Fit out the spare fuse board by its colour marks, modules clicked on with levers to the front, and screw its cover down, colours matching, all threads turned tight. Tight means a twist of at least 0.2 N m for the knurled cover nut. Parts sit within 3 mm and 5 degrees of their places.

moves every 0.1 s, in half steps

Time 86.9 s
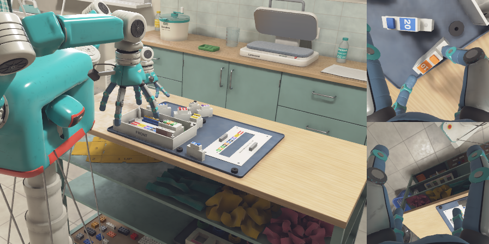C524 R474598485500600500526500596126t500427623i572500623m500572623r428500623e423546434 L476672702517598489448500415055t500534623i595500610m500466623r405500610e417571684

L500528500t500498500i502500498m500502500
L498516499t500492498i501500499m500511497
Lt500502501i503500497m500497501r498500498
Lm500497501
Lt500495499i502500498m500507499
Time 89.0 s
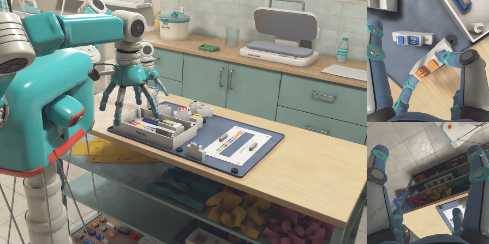C524 R474598485500600500526500596126t500427623i572500623m500572623r428500623e423546434 L477662693517598489448500415038t500525621i579500621m500474622r419500620e412566682

L517454403
L518470397499504502500
L517480394
L518490392498502499500
L518496392498502499500e530508507
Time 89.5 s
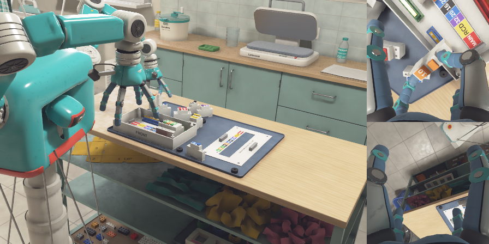C524 R474598485500600500526500596126t500427623i572500623m500572623r428500623e423546434 L482655665517598489445500416038t500525621i578500621m500474622r420500620e413562679

L518498392500504500500
L517496398
L512498421
L508498446498500499500
L503496472498502499500
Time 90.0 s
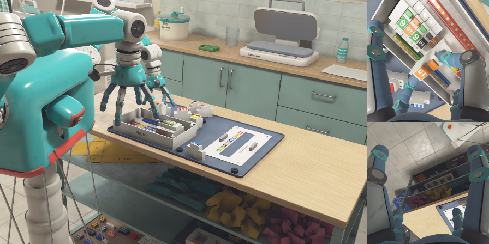C524 R474598485500600500526500596126t500427623i572500623m500572623r428500623e423546434 L486655641517598488444500417038t500525621i578500621m500474622r420500620e425566682

L500496491
hold
hold
L500518500
L501540498
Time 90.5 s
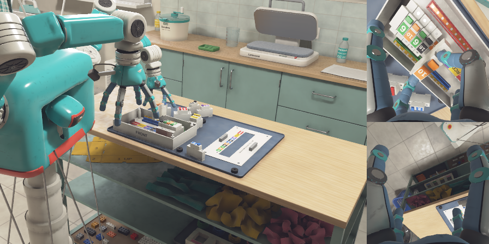C524 R474598485500600500526500596126t500427623i572500623m500572623r428500623e423546434 L487657640517598488443500418038t500525621i578500621m500474622r420500620e426567682

L501556498
L503560499501500498500
L503550499
L500536500
L498526499
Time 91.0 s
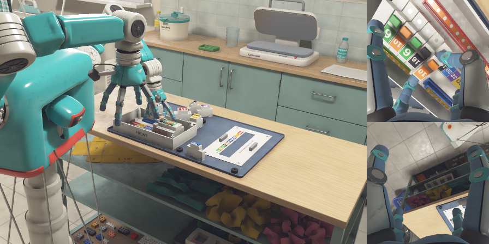C524 R474598485500600500526500596126t500427623i572500623m500572623r428500623e423546434 L487670639518598488443500418038t500525621i578500621m500474622r420500620e435574683

L498520499
L500516500
L499520502
hold
hold
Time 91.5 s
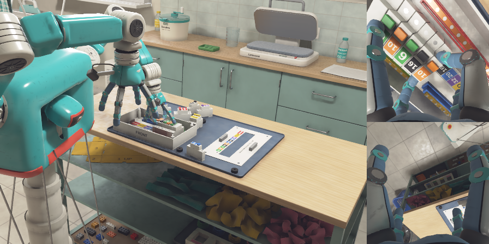C524 R474598484500600500526500596126t500427623i572500623m500572623r428500623e423546434 L487674639519597488443501418037t500525621i578500621m500474621r420500620e437575683

hold
hold
L499510502
L499504502t500472484m500540473r497500498
L499500502t500490496m500517494r499500499
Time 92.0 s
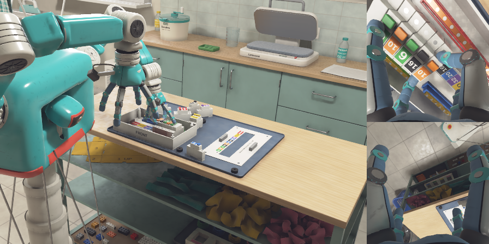C524 R474598485500600500526500596126t500427623i572500623m500572623r428500623e423546434 L487673639518598488443500418038t500525621i578500621m500474621r420500620e436575683

L499496502t500501500m500500501r499500500
L500494500t500502500m500499500r499500500
L500490500t500502500m500497500
L504468493500496500500t500501500
L511448483500488500500t500503500i503500498m500496500r497500498
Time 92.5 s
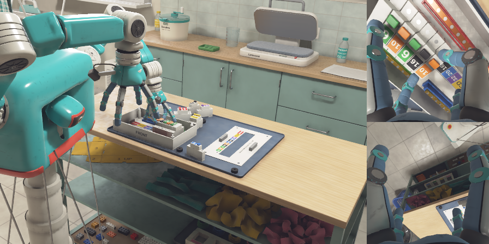C524 R474598485500600500526500596126t500427623i572500623m500572623r428500623e423546434 L488672639518598488444500417044t500529621i578500621m500471622r420500621e435574683

L529460457500466500500i506500497m500496500r494500496
L549482431500444500500t500504501i511500493m500496501r492500495
L562494415500432500500t500504502i511500493m500497501r488500492
L569498405500424500500i509500494r490500493e625584463
L570500399500418500500t500502501i509500493m500498500r489500492e633582439
